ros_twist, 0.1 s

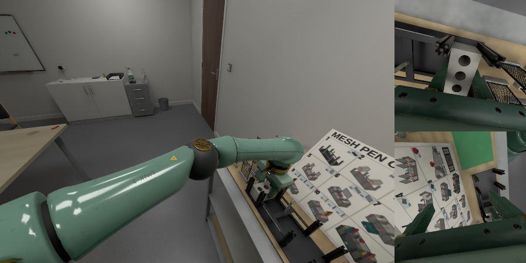R 430 -327 278, -1 0 -100, -57 82 0, 110. L 540 -95 64, 0 0 -100, 78 63 0, 46. Base. Camera 149 35 546, 76 33 -56, 39 -92 0

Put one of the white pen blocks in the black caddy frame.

right_twist: {linear: {x: 0.000, y: 0.000, z: 0.000}, angular: {x: 0.00, y: 0.00, z: 0.00}}
right_gripper: {position: 0.110}
left_twist: {linear: {x: 0.000, y: 0.000, z: 0.000}, angular: {x: 0.00, y: 0.00, z: 0.00}}
left_gripper: {position: 0.036}
cmd_vel: {linear: {x: 0.000, y: 0.000}, angular: {z: 0.00}}
